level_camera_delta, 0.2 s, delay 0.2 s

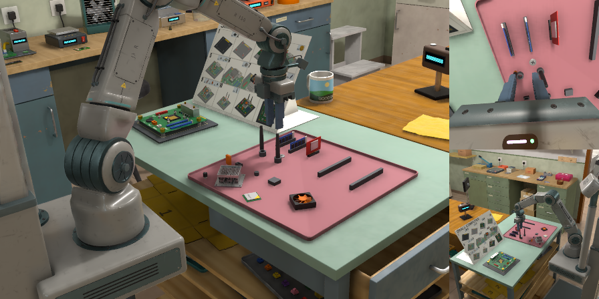R 102 528 1330, 0 100 0, 54 1 -84, 29. Base. Camera 626, -2 41 91, 100 6 0

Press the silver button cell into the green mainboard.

R515561481500493499500 B500500500
